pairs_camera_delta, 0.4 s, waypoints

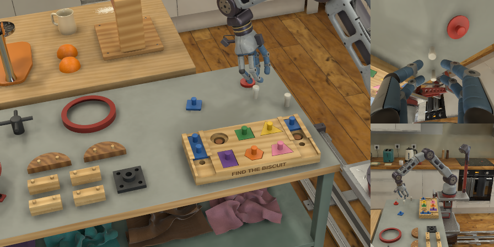R 228 -153 1833, 34 83 44, 49 -56 67, 34, tips 19 -25 147, 18 25 147, -18 25 146, -18 -25 146. Base. Camera 1126, -5 -78 -62

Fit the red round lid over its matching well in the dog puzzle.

position x=-8 y=-34 z=+64 rotation rx=+0.3 ry=-0.6 rz=-0.1 grip=+1 thumb thumb_x=+0 thumb_y=+0 thumb_z=+0 index index_x=+0 index_y=+0 index_z=+0 middle middle_x=+0 middle_y=-1 middle_z=+0 ring ring_x=+0 ring_y=+0 ring_z=+0
